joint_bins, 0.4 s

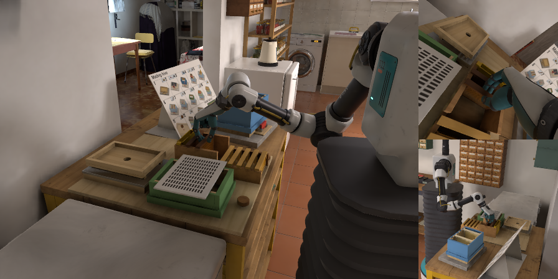R joints 7 29 113 18 -82 22, 464 -370 112, 0 0 -100, 98 -22 0, 11, tips 15 34 125, 24 61 125, 7 60 125, -10 40 65, -22 39 59. Torso joints 434. Base. Camera 311 626 572, 13 -90 -42, -99 -14 1

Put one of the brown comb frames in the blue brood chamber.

137 137 140 137 109 134 0 129 134 125 128 125 127 128 125 127 128 128 126 128 129 126 128 128 128 128
